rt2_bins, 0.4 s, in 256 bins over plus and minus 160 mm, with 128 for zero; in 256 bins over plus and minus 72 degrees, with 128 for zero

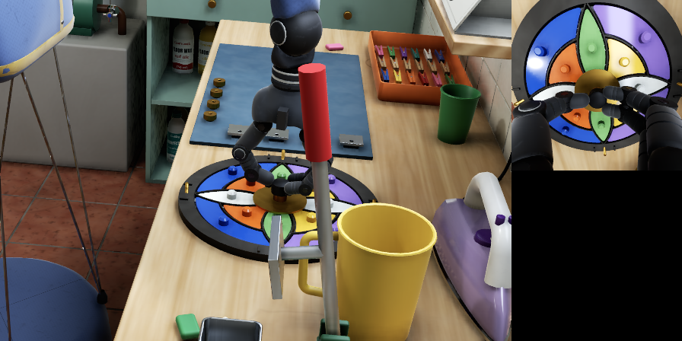R 728 -394 879, -1 0 -100, 100 -5 -1, 19, tips 0 -23 158, 15 18 160, -15 19 160. Base. Camera 869 -1579 1522, -14 88 -46, 98 19 7

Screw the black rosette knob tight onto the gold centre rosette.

0 128 127 128 128 128 140 208 128 123 129 128 133 129 128 133 129 128 128 128
